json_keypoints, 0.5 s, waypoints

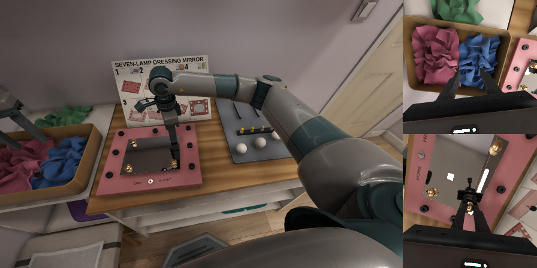R 564 -47 58, 0 0 -100, 100 3 0, 23. L 611 413 156, 0 0 -100, 12 -99 0, 60. Base. Head -19 49. Camera 129 -23 564, 62 -21 -76, -33 -95 0
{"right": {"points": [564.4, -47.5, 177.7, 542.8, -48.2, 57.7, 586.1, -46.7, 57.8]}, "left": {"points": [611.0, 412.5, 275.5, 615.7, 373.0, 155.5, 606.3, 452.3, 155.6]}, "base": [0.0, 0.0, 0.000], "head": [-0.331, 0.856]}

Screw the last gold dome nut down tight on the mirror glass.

{"right": {"points": [565.3, -48.4, 177.4, 536.1, -48.6, 57.4, 594.5, -48.3, 57.4]}, "left": {"points": [611.2, 412.1, 275.3, 615.9, 373.2, 155.1, 606.5, 452.4, 155.6]}, "base": [-0.2, -0.3, 0.000], "head": [-0.320, 0.856]}
